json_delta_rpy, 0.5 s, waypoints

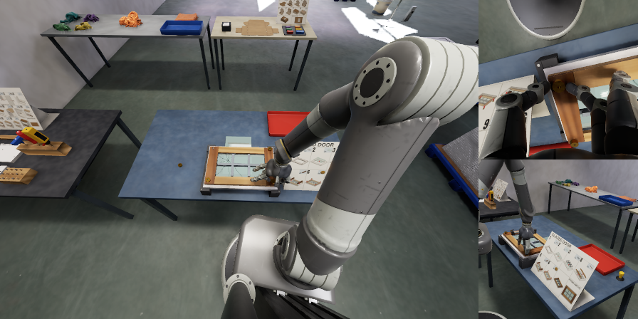R 400 64 920, 0 0 -100, 12 99 0, 28, tips 0 -27 176, 30 106 172, 0 25 178, -30 110 168. Base. Head 11 57. Camera 9 170 1681, 53 11 -84, 19 -98 0

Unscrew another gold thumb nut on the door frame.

{"arm": {"position": {"x": -0.4, "y": -0.1, "z": 0.7}, "rotation": {"roll": -0.2, "pitch": 0.1, "yaw": -62.5}, "grip": 0.05, "thumb": {"thumb_x": 0.0, "thumb_y": 4.6, "thumb_z": 0.0}, "index": {"index_x": 0.0, "index_y": 18.4, "index_z": -14.5}, "middle": {"middle_x": 0.0, "middle_y": -4.7, "middle_z": 0.0}, "ring": {"ring_x": 0.0, "ring_y": 14.7, "ring_z": -11.2}}, "head": {"pan": -0.1, "tilt": 0.0}}
